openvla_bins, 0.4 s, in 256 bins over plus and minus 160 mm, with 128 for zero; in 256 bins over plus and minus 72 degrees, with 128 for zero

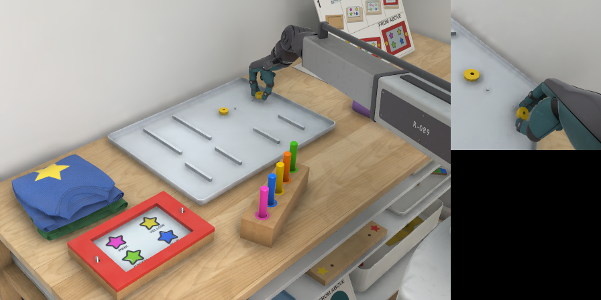R 99 -164 1688, -2 83 56, -64 -44 63, 20, tips 15 29 122, 24 64 123, 7 64 123, -8 28 68, -16 29 59. Base. Camera 842, 3 -83 -56

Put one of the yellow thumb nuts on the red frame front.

129 102 110 128 128 128 13 128 128 128 128 128 128 128 128 128 128 128 127 127 129 125 128 128 128
